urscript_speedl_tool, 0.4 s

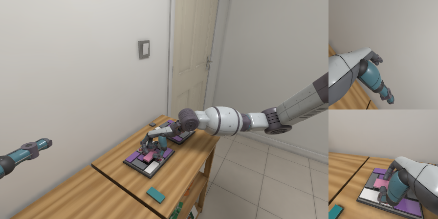R -58 559 595, -31 83 -46, -83 0 56, 14, tips 24 34 134, 26 80 135, 9 56 79. L -299 213 239, -5 9 99, 100 -8 6, 119, tips 21 13 152, 30 -130 154, 6 -130 154. Camera 596, 1 46 89, 100 -2 0

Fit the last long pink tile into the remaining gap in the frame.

speedl(in_tool([-0.007, -0.001, 0.013, 0.00, 0.00, 0.00]), a=5) # right
rq_move(255) # right
set_thumb([0.000, 0.000, 0.000]) # right
set_index([0.000, 0.000, 0.000]) # right
set_middle([0.000, 0.000, 0.000]) # right
speedl(in_tool([0.000, 0.000, 0.000, 0.00, 0.00, 0.00]), a=5) # left
rq_move(0) # left
set_thumb([0.000, 0.000, 0.000]) # left
set_index([0.000, 0.000, 0.000]) # left
set_middle([0.000, 0.000, 0.000]) # left
